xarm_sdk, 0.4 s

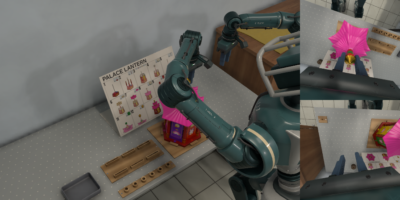R 441 -200 276, 0 0 -100, -11 99 0, 32. L 437 72 304, 1 0 -100, 9 100 0, 28. Base. Camera -202 918 1175, 52 -52 -68, -69 -72 2
right.set_servo_cartesian([441.1, -199.5, 275.8, -179.8, -0.1, -173.7])
right.set_gripper_position(245)
left.set_servo_cartesian([437.4, 71.5, 304.5, -179.8, 0.4, 174.6])
left.set_gripper_position(219)
base.move(0.0, 0.0, 0.0)

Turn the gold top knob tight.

right.set_servo_cartesian([441.2, -199.3, 275.5, -179.8, -0.1, -173.7])
left.set_servo_cartesian([437.4, 71.7, 304.4, -179.7, 0.4, 118.1])
left.set_gripper_position(0)
